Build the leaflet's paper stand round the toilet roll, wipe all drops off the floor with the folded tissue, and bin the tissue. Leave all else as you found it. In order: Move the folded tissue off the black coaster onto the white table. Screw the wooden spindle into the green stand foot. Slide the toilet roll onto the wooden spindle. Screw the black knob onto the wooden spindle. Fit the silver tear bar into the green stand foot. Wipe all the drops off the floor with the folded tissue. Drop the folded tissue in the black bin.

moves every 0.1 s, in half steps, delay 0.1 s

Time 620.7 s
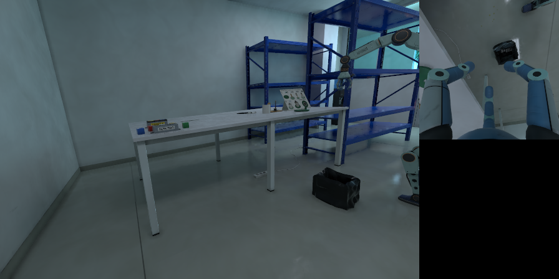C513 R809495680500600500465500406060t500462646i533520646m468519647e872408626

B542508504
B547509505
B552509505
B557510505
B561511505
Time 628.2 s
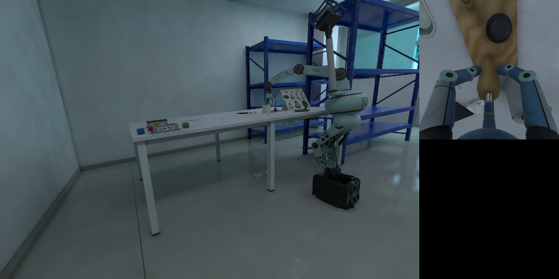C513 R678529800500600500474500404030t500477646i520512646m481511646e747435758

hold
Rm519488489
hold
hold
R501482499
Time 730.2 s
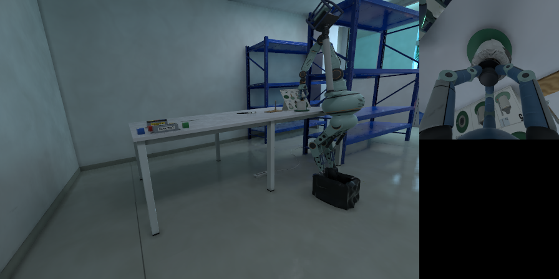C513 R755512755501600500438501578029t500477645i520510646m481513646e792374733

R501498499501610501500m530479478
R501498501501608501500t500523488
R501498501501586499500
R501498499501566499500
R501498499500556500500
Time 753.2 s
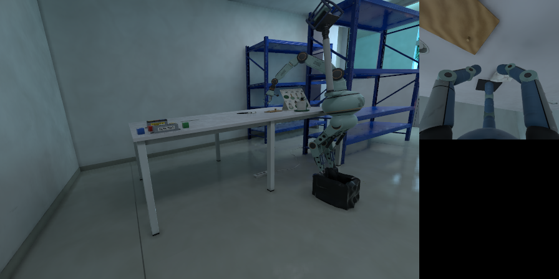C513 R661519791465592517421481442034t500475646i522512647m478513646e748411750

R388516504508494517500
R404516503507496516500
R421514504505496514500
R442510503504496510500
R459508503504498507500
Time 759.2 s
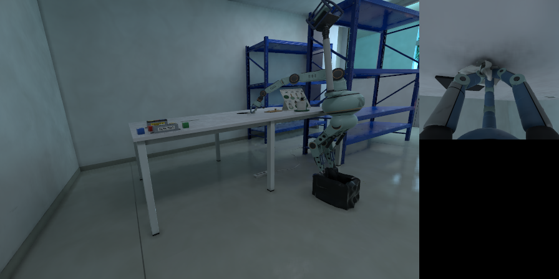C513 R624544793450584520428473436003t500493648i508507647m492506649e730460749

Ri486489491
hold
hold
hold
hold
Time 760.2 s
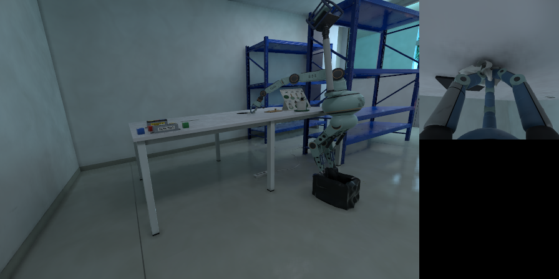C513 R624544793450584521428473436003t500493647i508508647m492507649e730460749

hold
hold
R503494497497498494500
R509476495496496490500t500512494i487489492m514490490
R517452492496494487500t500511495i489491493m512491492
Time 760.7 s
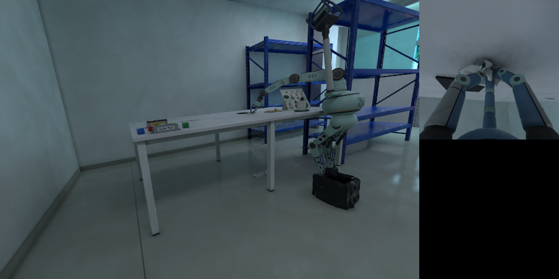C513 R625542793453586519428475435003t500493647i508508647m492506648e730459749

R531438487495490480500t500508497i493493496m509493495
R550442480494488476500t500507497m508493495
R563450473494488476500t500508496i492492495m509493494
R573458469492488474500i491492494m510492493
R576466467492488474500t500509495i490491494m511492493
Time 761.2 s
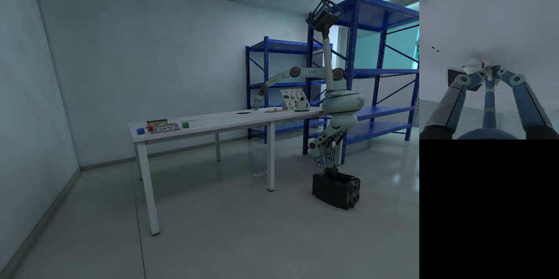C513 R639528787469595510431485429003t500493648i508508648m492507649e733438749

R577470468492488474500t500510495i489491493m512491492
R579470467492488474500t500511495i488490493m513491492
R577472468492488474500
R574472468494488476500
R566476473493490479500t500511494
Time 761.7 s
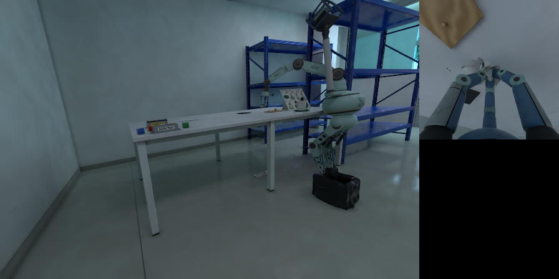C513 R660521778489599503437495422003t500493648i508508648m492507649e740421747

R553480477493492481500
R540486484496494484500
R527490488499496490500
R514494495499498496500t500510495i490491494m511491493
Rt500507497i493493496m508493495
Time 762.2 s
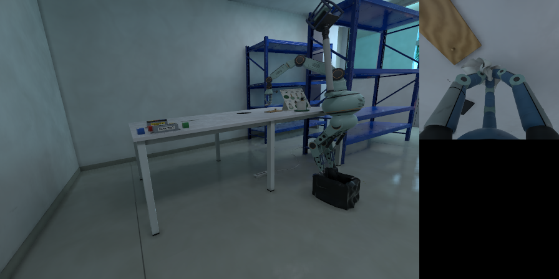C513 R670517774500600500441500419003t500493648i508508648m492507649e742415746

Ri494493496m507494495
hold
Rt500507497
hold
hold
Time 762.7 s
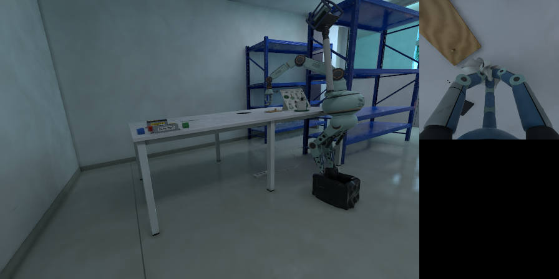C513 R670517774500600499441500419003t500493648i508508648m492507648e742415746

hold
hold
hold
hold
hold
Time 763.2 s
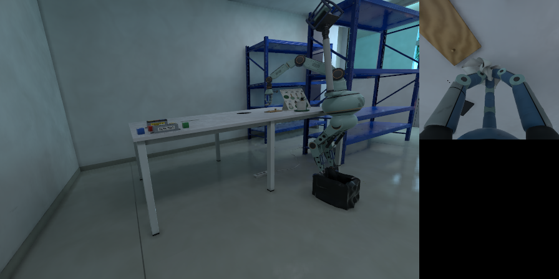C513 R670517774500600499441500419003t500493648i508508648m492507648e742415746

hold
B497499500
B486494500
B472488500
B459482500
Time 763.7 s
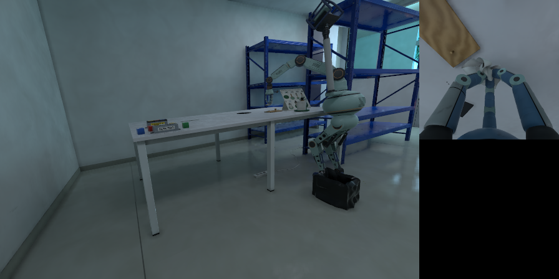C513 R674518771501600499441500419003t500493648i508508648m492507648e747415742

B451479500
B448478500
B450479500
B458482501
B468486501
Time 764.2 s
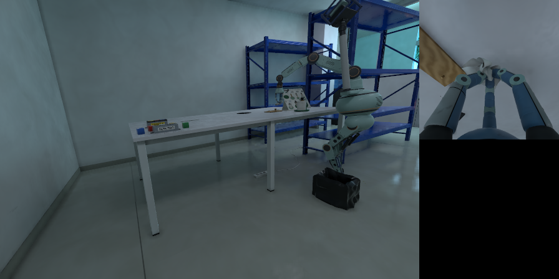C513 R697517752500600500441500419003t500493648i508508648m492507648e769415724

B482492500
B493497500
B494500500
B486499501
B476498502
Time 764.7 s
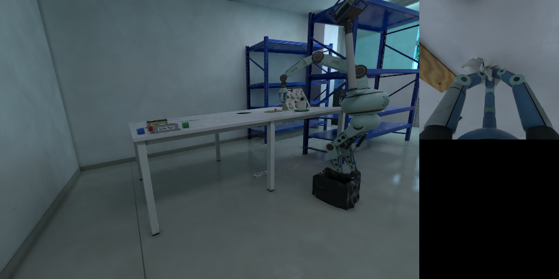C513 R701518747501600499441500419003t500493648i508508648m492507648e774415719

B467496504
B459495504
B452495504
B446494505
R502498496 B442493506
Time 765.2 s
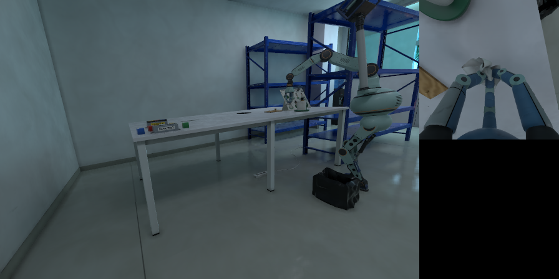C513 R714517725500600499442500418003t500493648i508508648m492506648e786415699

B437493506
B434493506
B431493507
B430492507
B429492507
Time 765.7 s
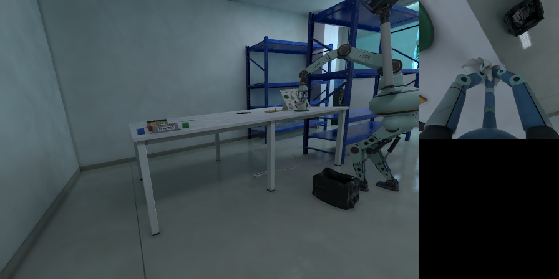C513 R733517692500600499444500417003t500493648i508508648m492506648e806415667

B431492507
B433493507
Rt500509496i493494496m509494496 B435493506
Rt500510495i492494496m510494495 B440493506
Rt500511494i491494495 B444494506
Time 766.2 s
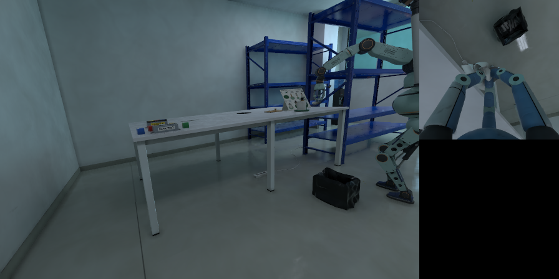C513 R753517660500600500446500416003t500490649i507505647m492504648e827415637

Rt500513493i490493494m512494493 B450495505
Rt500514493i489493493m513493492 B458495504
B465496503
Rt500513494i490493494m511494494 B473497502
Rt500512494i491494494 B481498502
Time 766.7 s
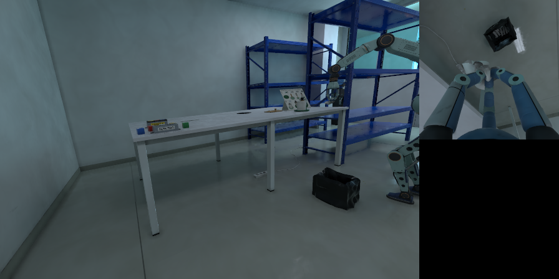C513 R766517640500600500448500415002t500491649i507505647m492505648e840415618

Rt500509496i494496497m507496496 B490499501
hold
hold
Rt500509496
hold
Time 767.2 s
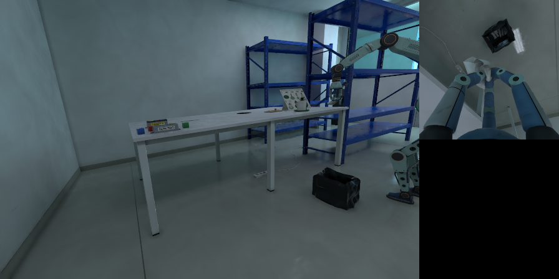C513 R767517638500600499448500415003t500491649i508506648m492505648e842415616

hold
hold
hold
hold
Rm508495496
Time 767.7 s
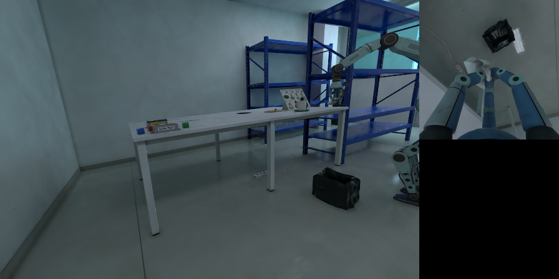C513 R767517638500600499448500415003t500491649i508506648m492505648e842415616

R500504500
R501512499e500512500
R501522499e501524499
R501530499e503536500
R500536500e503542500
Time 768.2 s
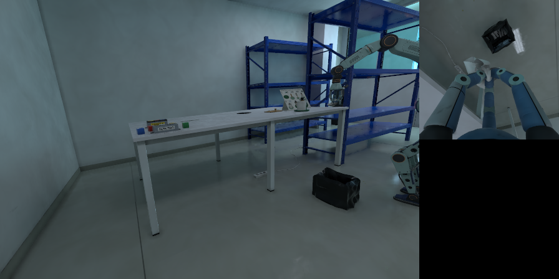C513 R767522638500600499448500415003t500491649i508506648m492505648e842420616

R500546500e500548500
R499552501e499550501
R499546501e499546501
R500540500e500542500
R500538500e501540501
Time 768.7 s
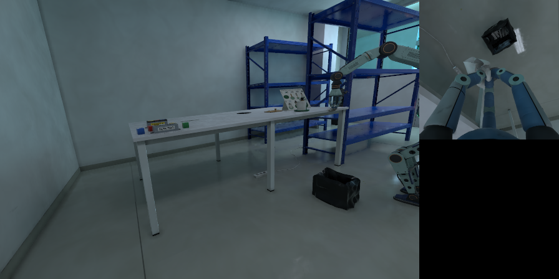C513 R767534638500600499448500415003t500491649i508506648m492505648e842433616

R500540500e499542501
R500544500e500544503
R500544500e500544503
R500546500e498544504
R499544501e498544504
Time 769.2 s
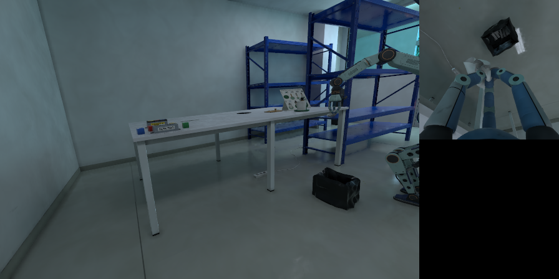C513 R767546638500600499448500415003t500491649i508506648m492505648e842444616

R499546501e498544504
R500546500e498544504
R500544500e500542506
R499546501e498544507
R499544501e498542507
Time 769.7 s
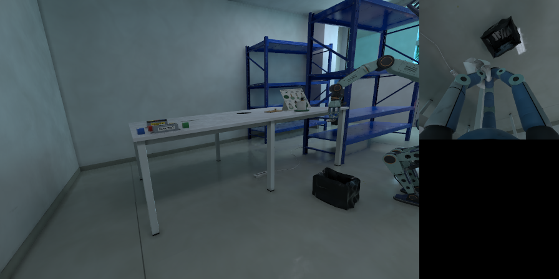C513 R767559638500600499448500415003t500491649i508506648m492505648e842456618

R500542500e498540507
R500542500e498540507
R500542500e498540507
R500542500e498538507
R500540500e498536507
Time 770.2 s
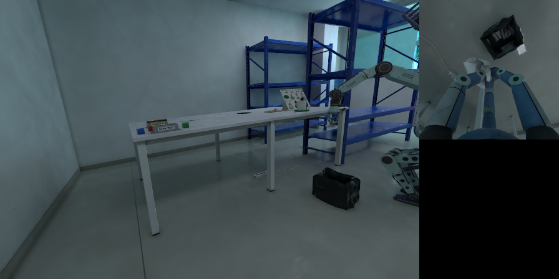C513 R767571638500600499448500415003t500491649i508506648m492505648e842467620

R500538500e500532506
R501534499e500530506
R501528499e500526503
R500518500e500518503
R500508500
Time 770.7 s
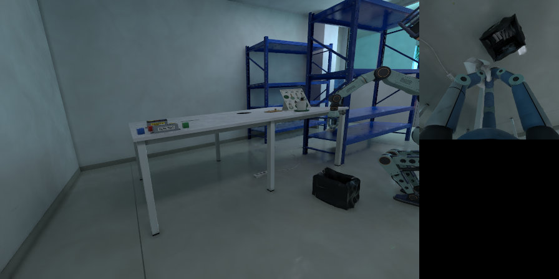C513 R767578638500600500448500415003t500491649i508506648m492505648e842474621

hold
hold
R500502500
hold
hold
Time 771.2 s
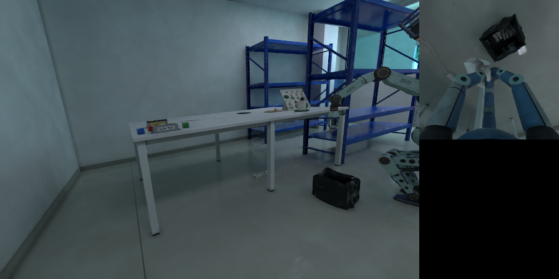C513 R767579638500600499448500415003t500492649i508506648m492505648e842474621

hold
hold
hold
hold
hold
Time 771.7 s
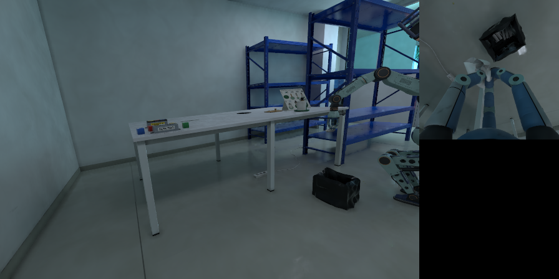C513 R767579638500600499448500415003t500492649i508506648m492505648e841474621

hold
hold
hold
hold
hold
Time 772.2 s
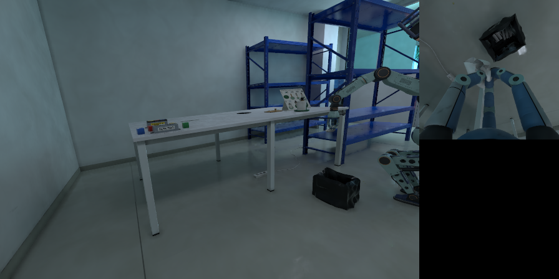C513 R767579638500600499448500415003t500492649i508506648m492505648e841474621

hold
hold
hold
hold
hold
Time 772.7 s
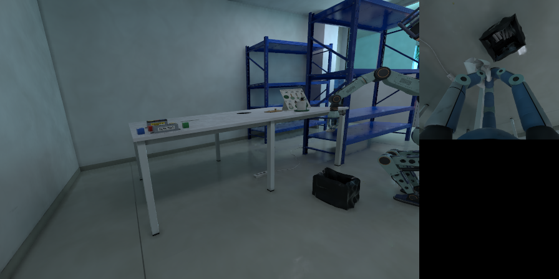C513 R767579638500600499448500415003t500492649i508506648m492505648e841474621

hold
hold
hold
hold
hold
